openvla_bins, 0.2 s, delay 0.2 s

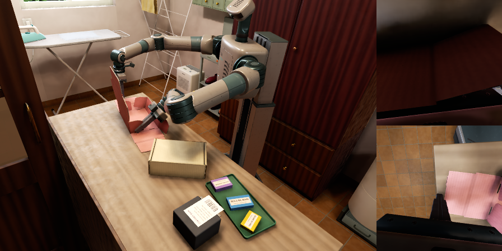R -428 -190 1606, -5 84 55, 45 51 -74, 0. L -265 23 1294, -75 67 0, 46 51 -73, 2. Base. Camera 767, 6 -83 -55

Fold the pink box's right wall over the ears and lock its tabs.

130 129 125 126 128 128 0 128 128 128 128 128 128 0 128 128 128
